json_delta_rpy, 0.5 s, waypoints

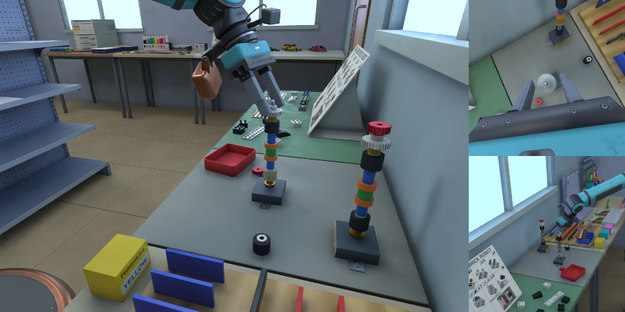R 644 407 206, 50 -14 -86, -27 -96 0, 51. Camera 725 -127 351, -26 87 -43, 96 28 -2

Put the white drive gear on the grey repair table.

{"arm": {"position": {"x": -0.4, "y": 0.4, "z": 1.7}, "grip": 0.31}}
